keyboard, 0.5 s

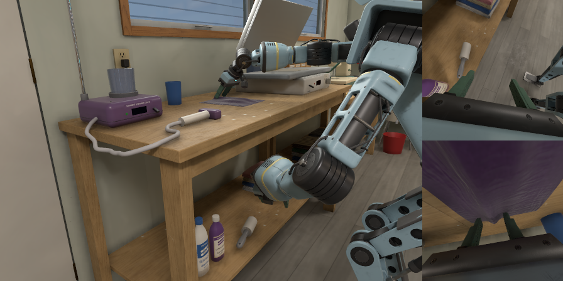R 39 179 1360, -48 79 39, -63 0 -78, 46. L 216 534 959, 28 77 56, 89 1 -46, 78. Camera 1064, -1 28 96, 100 4 0

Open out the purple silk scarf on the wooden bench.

R> f8
